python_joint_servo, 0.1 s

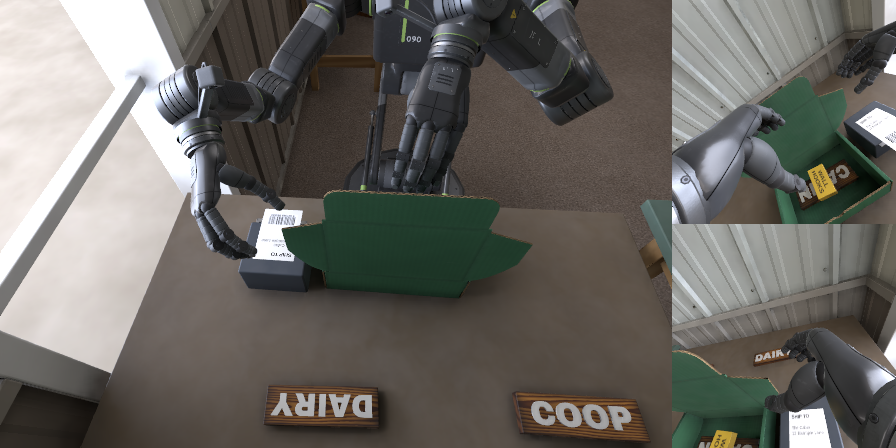R joints 77 22 -8 63 53 -77 36, 733 -236 215, 18 77 -62, 97 -23 0, 72, tips 15 3 125, 21 90 126, 4 90 125, -13 90 121, -28 92 108. L joints 96 6 -50 84 37 -95 54, 620 -40 260, 22 -17 -96, -97 7 -23, 89, tips 15 5 124, 21 -98 125, 4 -99 126, -13 -99 122, -28 -99 105. Torso joints 178. Base. Camera 1001 -58 649, -55 -14 -83, -17 98 -5
right.servo_j([1.344, 0.385, -0.135, 1.103, 0.928, -1.347, 0.624])
right.gripper.move(0.072)
right.move_thumb(0.015, 0.003, 0.125)
right.move_index(0.021, 0.090, 0.126)
right.move_middle(0.004, 0.090, 0.125)
right.move_ring(-0.013, 0.090, 0.121)
right.move_little(-0.028, 0.092, 0.108)
left.servo_j([1.669, 0.097, -0.875, 1.463, 0.648, -1.657, 0.939])
left.gripper.move(0.089)
left.move_thumb(0.015, 0.005, 0.124)
left.move_index(0.021, -0.098, 0.125)
left.move_middle(0.004, -0.099, 0.126)
left.move_ring(-0.013, -0.099, 0.122)
left.move_little(-0.028, -0.099, 0.105)
torso.move(0.178)
base.move(0.000, 0.000, 0.000)

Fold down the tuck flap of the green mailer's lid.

right.servo_j([1.345, 0.385, -0.135, 1.102, 0.927, -1.347, 0.624])
right.move_index(0.021, 0.089, 0.126)
right.move_ring(-0.012, 0.090, 0.121)
left.servo_j([1.791, 0.047, -0.896, 1.309, 0.620, -1.625, 0.824])
left.move_index(0.021, -0.099, 0.125)
left.move_ring(-0.013, -0.100, 0.122)
